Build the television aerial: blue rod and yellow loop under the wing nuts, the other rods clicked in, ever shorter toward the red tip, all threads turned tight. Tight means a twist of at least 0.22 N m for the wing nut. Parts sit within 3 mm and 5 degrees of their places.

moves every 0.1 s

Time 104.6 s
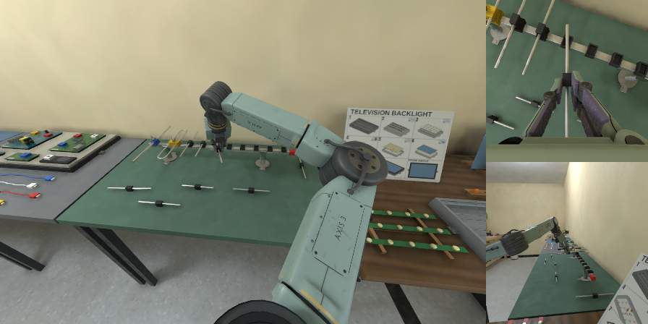C537 R476586390489589545598500522015e556554314

R487497527500518500500
R487499527500518500500
R487503524501515500500
R490511520501511499500
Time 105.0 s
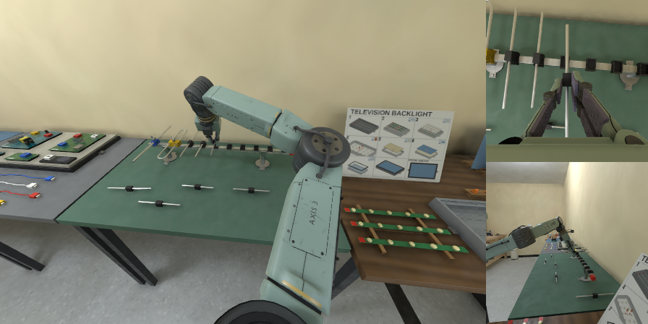C537 R470586401501589546600500496015e542550321

R494512514501506500500
R497506506501502500500
R500501501
hold
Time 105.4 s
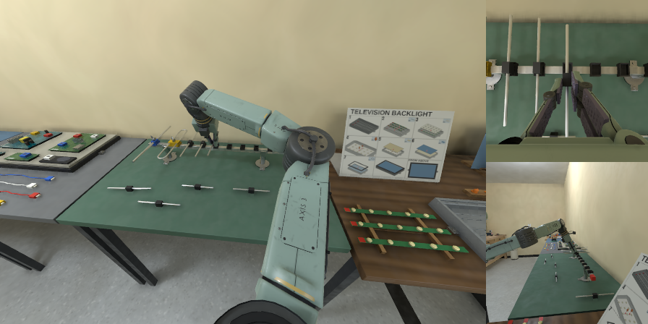C537 R468589405504588547600500491015e538551323

hold
hold
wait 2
R500502507
R501505514
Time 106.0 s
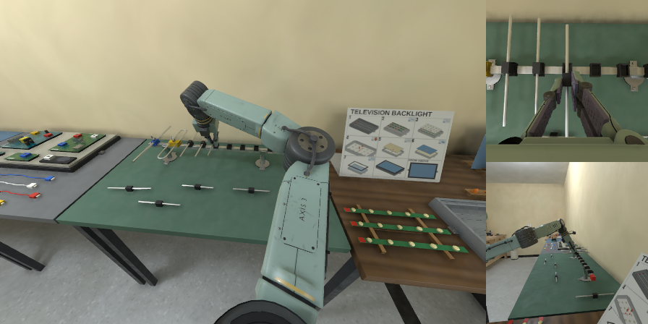C537 R469589405504588547600500491015e537552324

R501508516
R501509514500500500500
R501507508
R501505502
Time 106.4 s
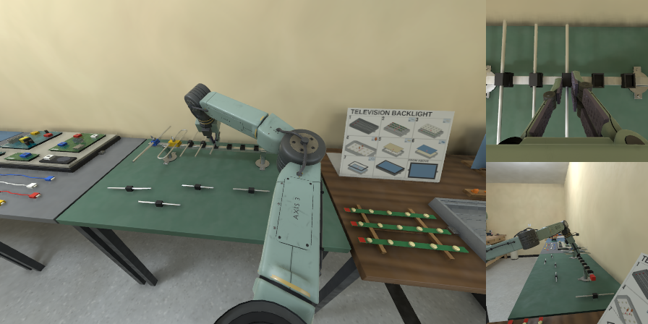C537 R469593412504589546600500491015e535554326

R500504500
R500505500
R500507500
R500510501499500500500
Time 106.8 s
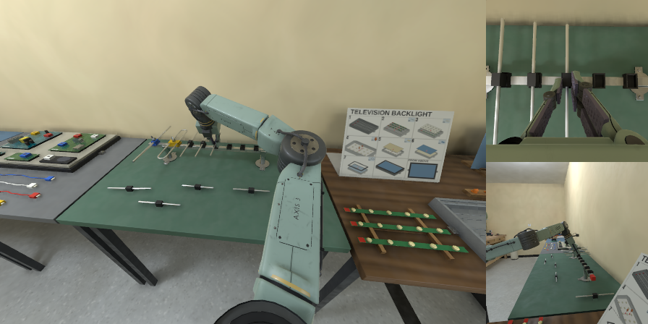C537 R469595412504588547600500491015e535555326

R500513502
R500514503498500500500
R500515503
R500516503
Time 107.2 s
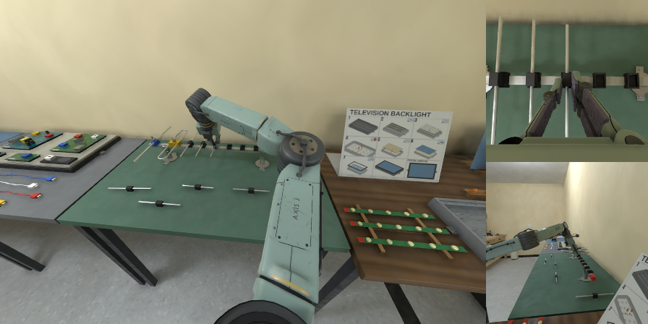C537 R469595412505588547600500491015e535556327

hold
hold
R500511502
R500506501499500500500
R499501500
